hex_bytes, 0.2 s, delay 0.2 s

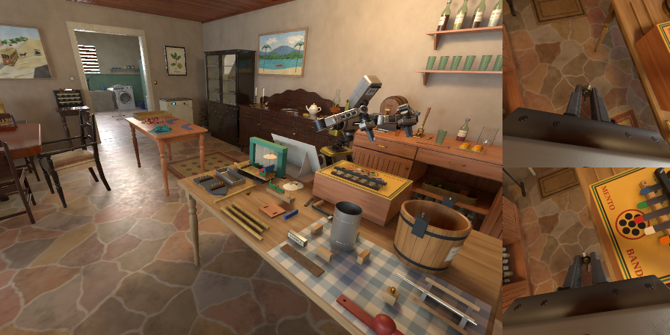R 814 408 1490, 31 84 -45, -82 0 -57, 17. L 1153 408 1630, 10 84 -53, -98 0 -19, 17. Base. Camera 729, 1 39 92, 100 -2 0

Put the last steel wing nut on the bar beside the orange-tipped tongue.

800800800800800800FFF800800800800800800FFF9737F5791
